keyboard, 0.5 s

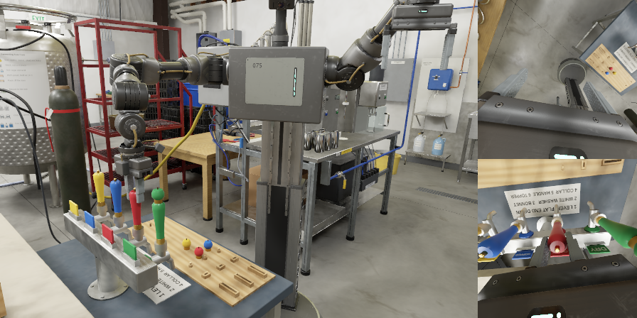R -294 359 893, 0 100 0, 81 0 -59, 33. L 392 -16 773, 0 100 0, -95 0 31, 110. Base. Camera 655, 0 26 97, 100 -1 0

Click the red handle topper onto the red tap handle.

R> r3 z10
